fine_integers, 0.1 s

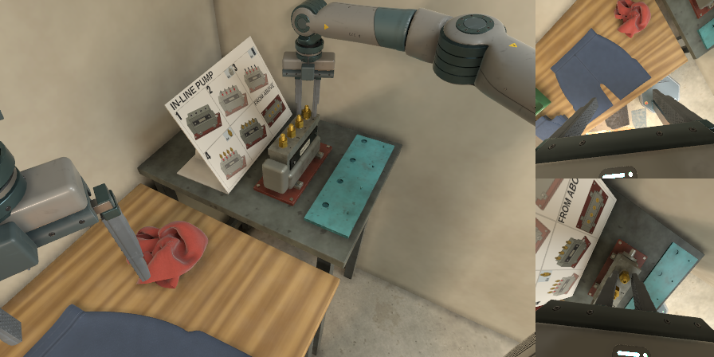R 816 -150 170, 0 0 -100, -61 -79 0, 31. L 411 437 394, 0 0 -100, 0 -100 0, 128. Base. Camera 150 325 752, 62 -31 -72, -50 -87 -5
81636,-14986,16956,-29753,10062,-19,3144,41087,43732,39362,31398,18,-30,12800,0,0,0

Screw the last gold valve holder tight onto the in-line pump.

81649,-14985,16962,-31130,4236,1,3144,41089,43718,39367,31405,17,-27,12800,5,-6,-2
